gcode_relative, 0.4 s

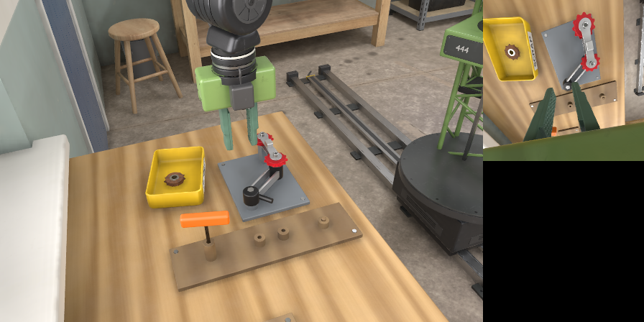R 1011 -31 117, -1 0 -100, -91 42 0, 30. Camera 1354 425 517, -48 -64 -60, -77 64 -7

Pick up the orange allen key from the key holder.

G91 G1 X60.3 Y34.6 Z1.9 A0.1 B0.0 C35.2 S29.6
